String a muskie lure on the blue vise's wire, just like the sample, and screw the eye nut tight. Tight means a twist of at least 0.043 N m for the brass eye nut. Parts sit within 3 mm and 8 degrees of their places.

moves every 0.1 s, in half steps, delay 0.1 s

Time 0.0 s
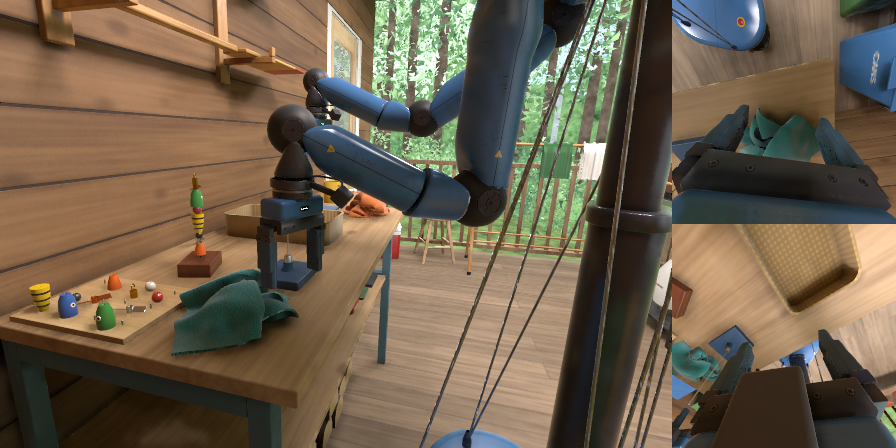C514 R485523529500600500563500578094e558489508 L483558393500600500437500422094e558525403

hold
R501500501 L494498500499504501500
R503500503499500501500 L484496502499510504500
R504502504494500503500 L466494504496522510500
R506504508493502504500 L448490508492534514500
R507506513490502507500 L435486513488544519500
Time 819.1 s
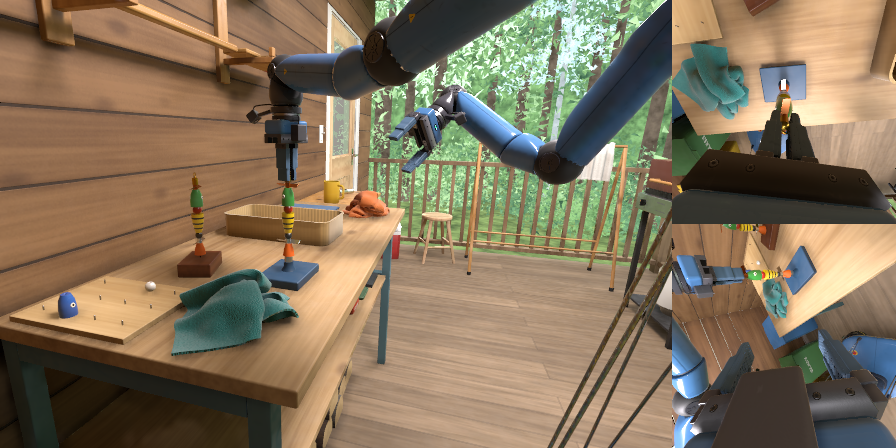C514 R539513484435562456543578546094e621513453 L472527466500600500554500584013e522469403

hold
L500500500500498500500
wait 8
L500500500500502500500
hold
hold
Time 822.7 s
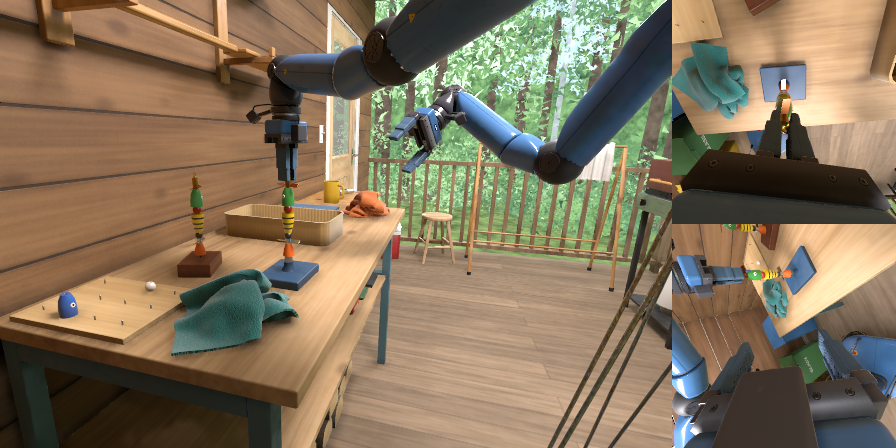C514 R539513484435562456543578546094e621513453 L472527466500600500554500584013e522469404

hold
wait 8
L500500500500498500500
hold
hold
hold
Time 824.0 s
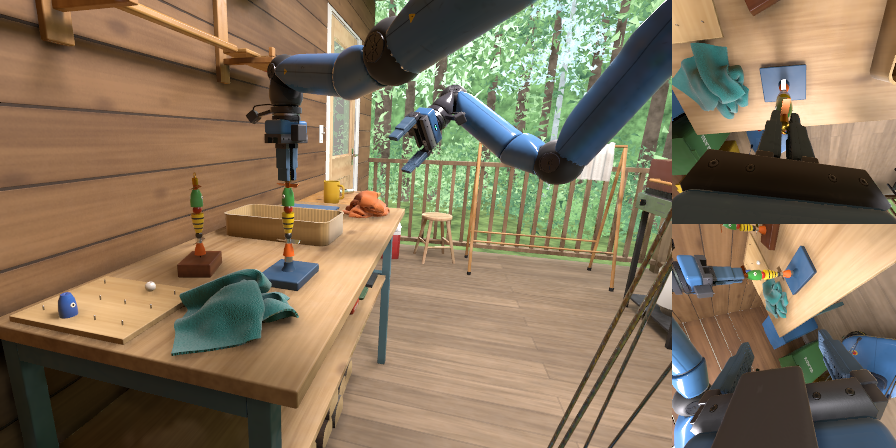C514 R539513484435562456543578546094e621513453 L472527466500600500554500584013e522469404

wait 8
L500500500501502501500
hold
L500500500500500500500
hold
hold
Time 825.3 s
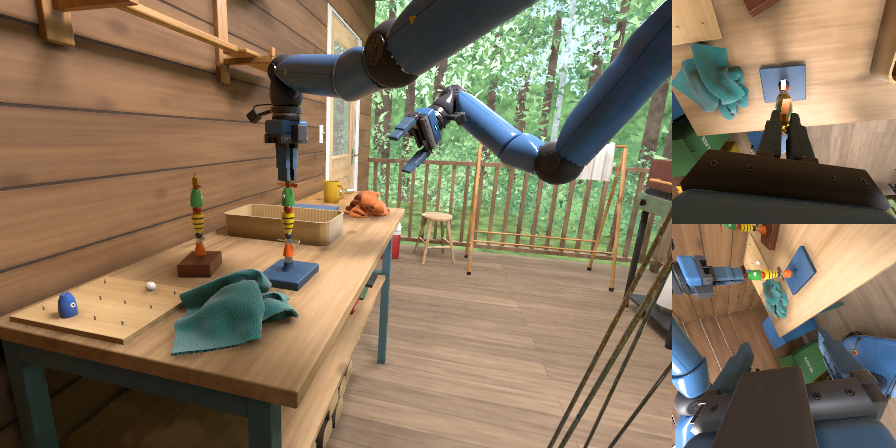C514 R539513484435562456543578546094e621513453 L472527466500600500554500584013e522470403

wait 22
L501500499500498500500
hold
hold
hold
hold
hold
L500500500500502500500
hold
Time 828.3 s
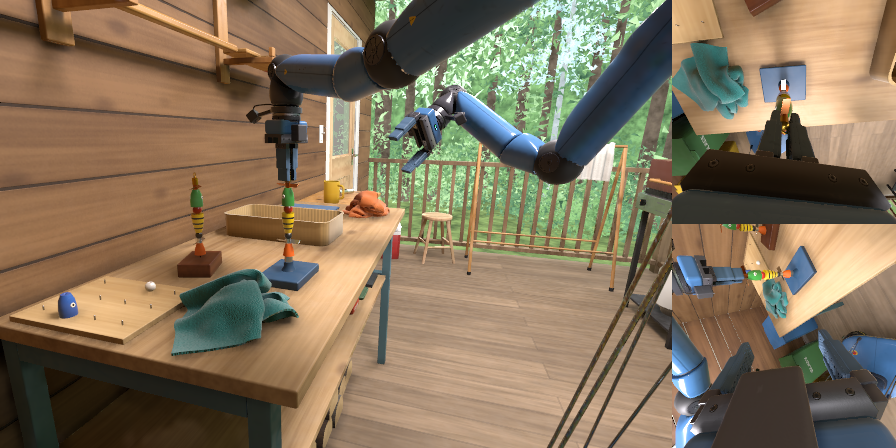C514 R539513484435562456543578546094e621513453 L472527466500600500554500584013e522470403

hold
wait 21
L501500499500498500500
hold
hold
hold
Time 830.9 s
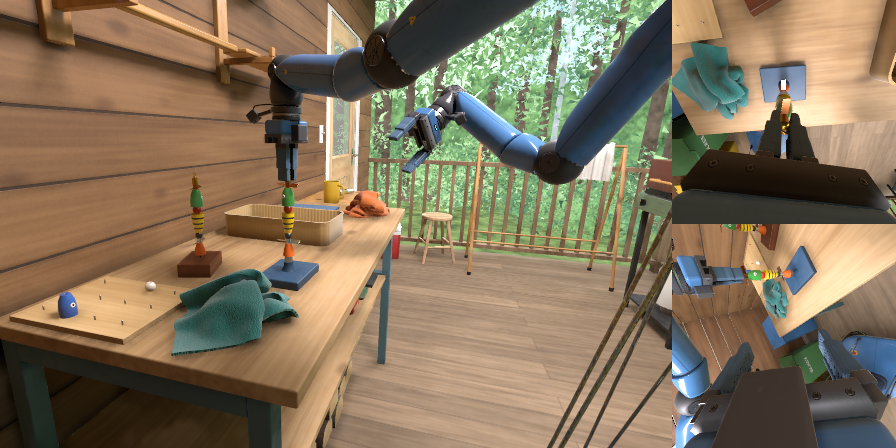C514 R539513484435562456543578546094e621513453 L472527466500600500553500585013e522470403

hold
hold
hold
L500500500500502500500
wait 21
L501500499500498500500
hold
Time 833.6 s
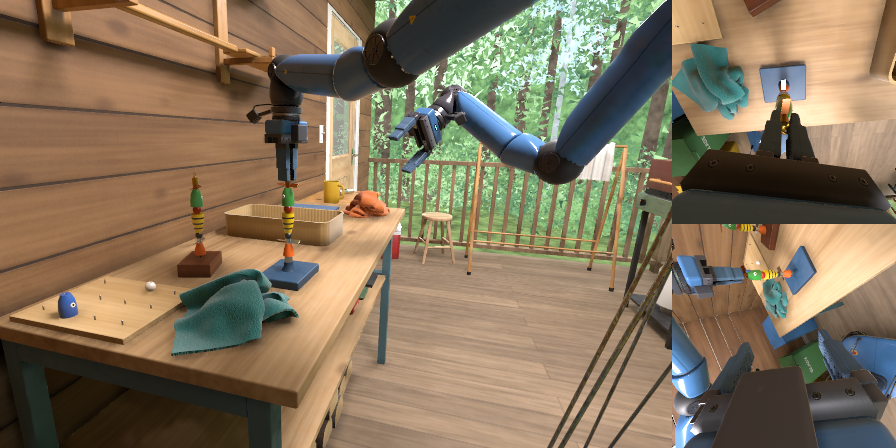C514 R539513484435562456543578546094e621513453 L472527466500600500554500584013e522470403

hold
hold
hold
L500500500500502500500
hold
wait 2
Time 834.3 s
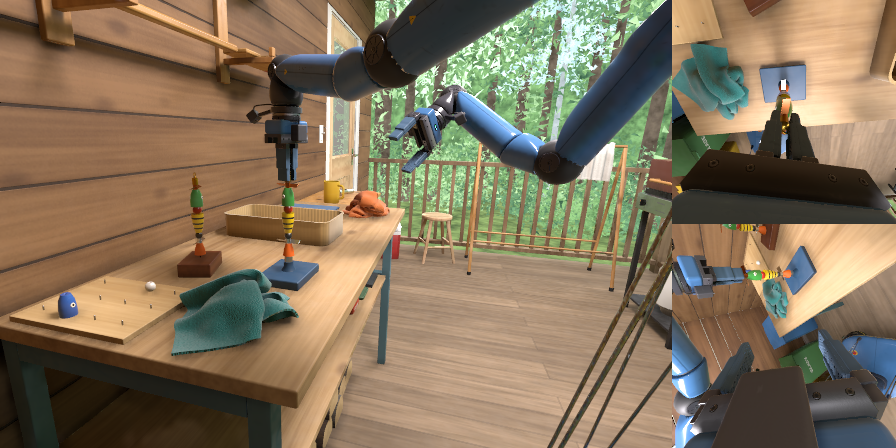C514 R539513484435562456543578546094e621513453 L472527466500600500554500584013e522470403

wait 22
L501500499500498500500
hold
hold
hold
hold
hold
L500500500500502500500
hold
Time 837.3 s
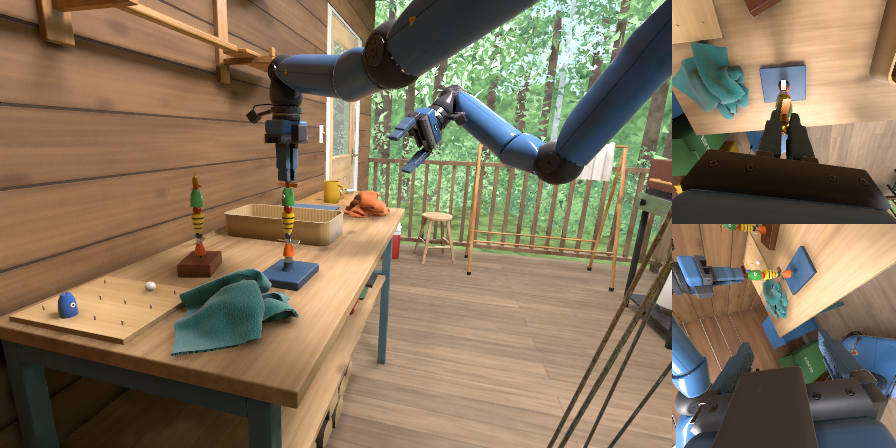C514 R539513484435562456543578546094e621513453 L472527466500600500553500585013e522470403

hold
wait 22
L501500499500498500500
hold
hold
hold
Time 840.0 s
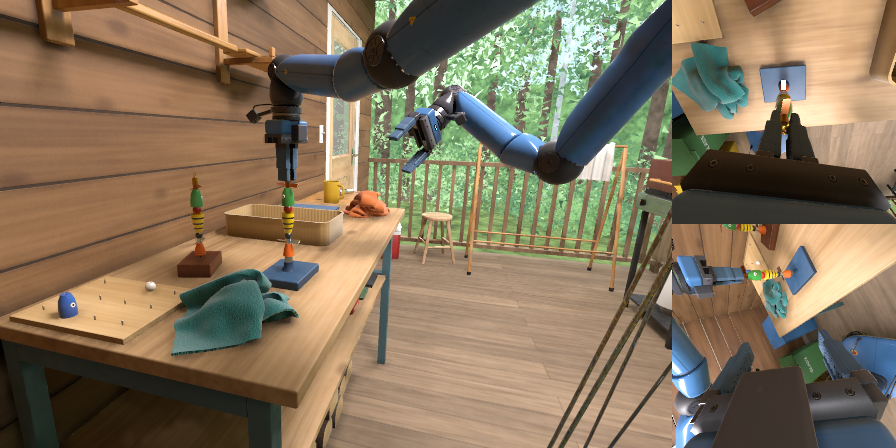C514 R539513484435562456543578546094e621513453 L472527466500600500553500585013e522470403

hold
hold
L500500500500502500500
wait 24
L501500499500498500500
hold
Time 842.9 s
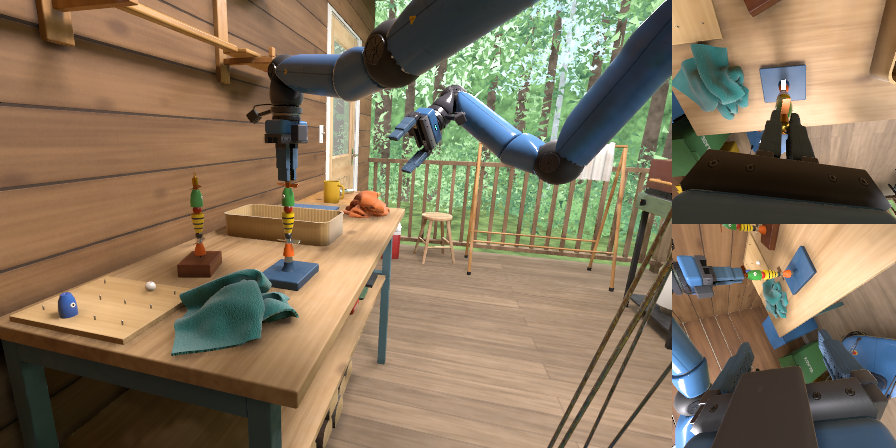C514 R539513484435562456543578546094e621513453 L472527466500600500554500584013e522470403

hold
hold
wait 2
L500500500500502500500
hold
hold
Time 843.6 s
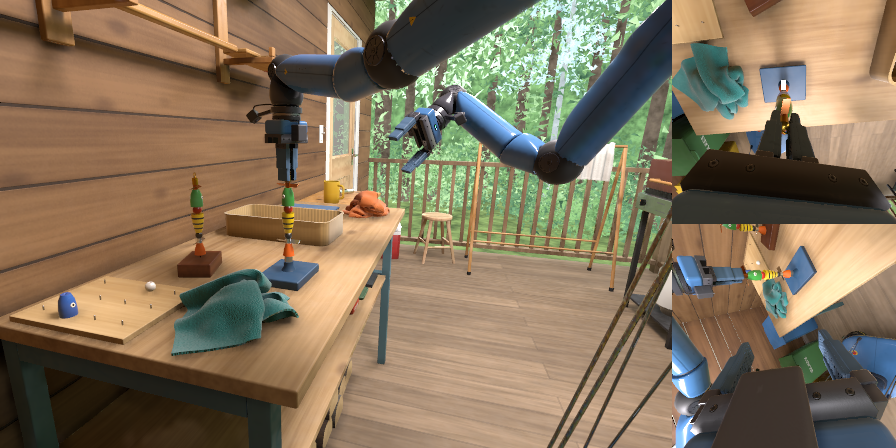C514 R539513484435562456543578546094e621513453 L472527466500600500554500584013e522470403

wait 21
L501500499500498500500
hold
hold
hold
hold
hold
hold
L500500500500502500500
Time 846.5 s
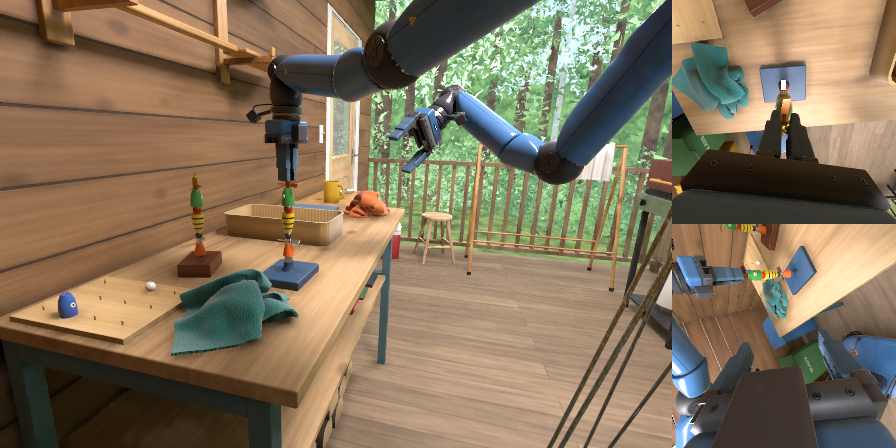C514 R539513484435562456543578546094e621513453 L472527466500600500553500585013e522470403

hold
hold
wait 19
L501500499500498500500
hold
hold
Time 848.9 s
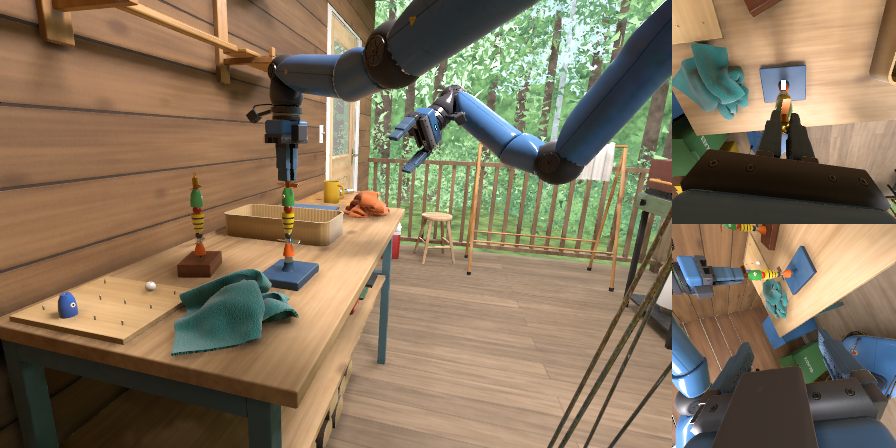C514 R539513484435562456543578546094e621513453 L472527466500600500553500585013e522470403

hold
hold
L500500500500502500500
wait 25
L501500499500498500500
hold
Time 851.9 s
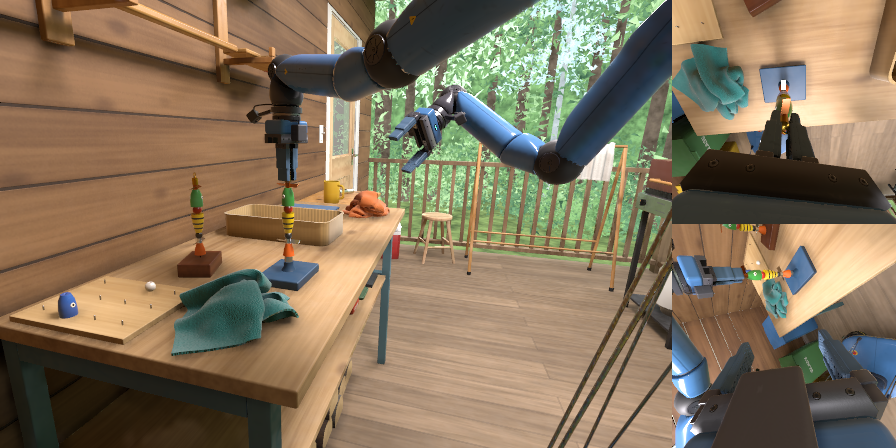C514 R539513484435562456543578546094e621513453 L472527466500600500554500584013e522470403

hold
hold
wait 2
L500500500500502500500
hold
hold
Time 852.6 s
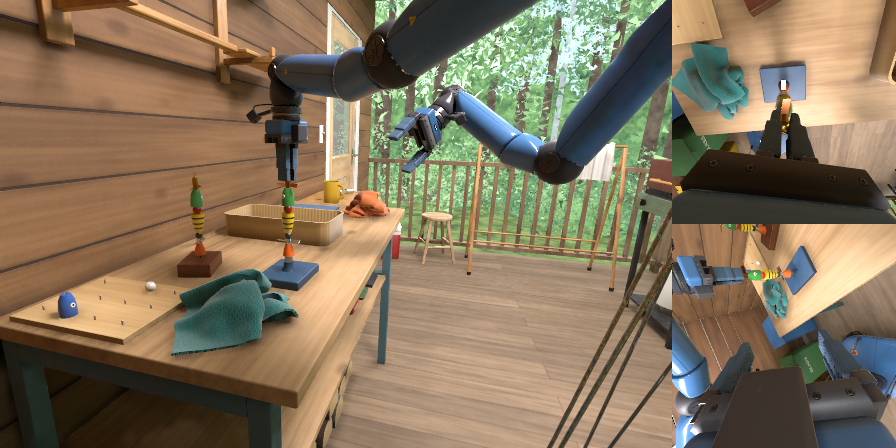C514 R539513484435562456543578546094e621513453 L472527466500600500554500584013e522470403

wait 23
L501500499500498500500
hold
hold
hold
hold
hold
L500500500500502500500
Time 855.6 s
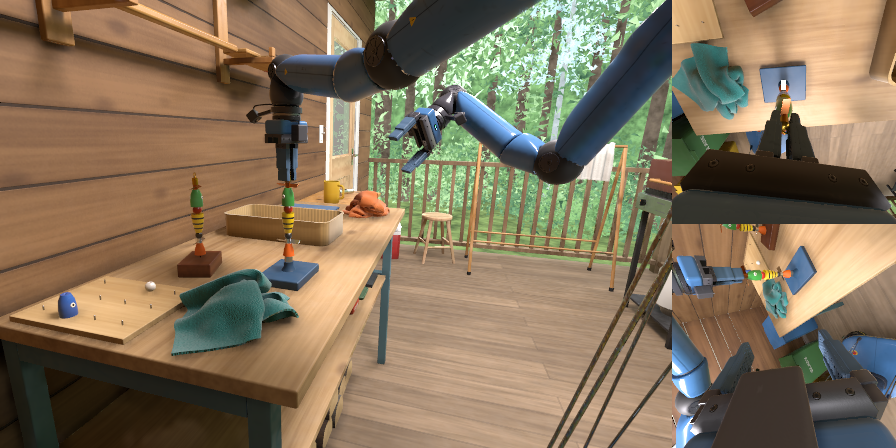C514 R539513484435562456543578546094e621513453 L472527466500600500553500585013e522471403

hold
hold
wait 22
L501500499500498500500
hold
hold
